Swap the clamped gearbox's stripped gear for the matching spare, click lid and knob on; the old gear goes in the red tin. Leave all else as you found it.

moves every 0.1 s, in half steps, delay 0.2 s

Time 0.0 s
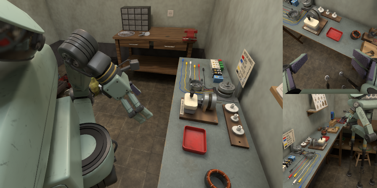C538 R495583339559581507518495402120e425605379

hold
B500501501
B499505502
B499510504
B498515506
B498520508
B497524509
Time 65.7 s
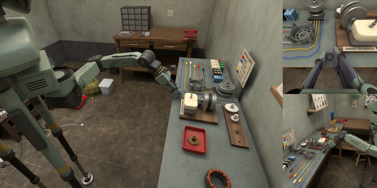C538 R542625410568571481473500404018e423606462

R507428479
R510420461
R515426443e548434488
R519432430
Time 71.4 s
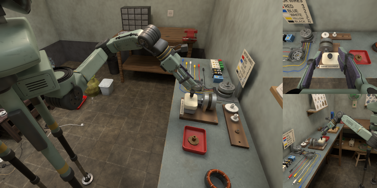C538 R542585384569569481474500403057e441577456

R466472509501500498500
R483486504
hold
hold
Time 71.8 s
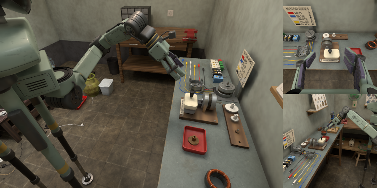C538 R532577386571568481474501403090e434575457

hold
hold
hold
hold
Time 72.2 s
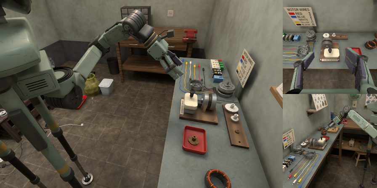C538 R532577386571568481474501403090e434575457

hold
hold
hold
hold
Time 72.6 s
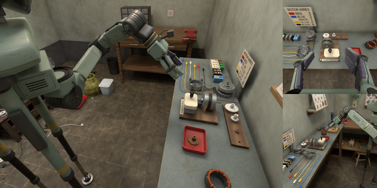C538 R532577386571568481474501403090e434575457

hold
hold
hold
hold
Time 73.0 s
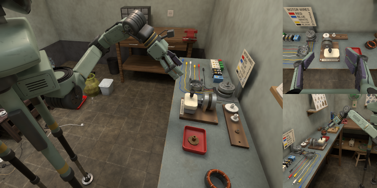C538 R532577386571568481474501403090e434575457

done
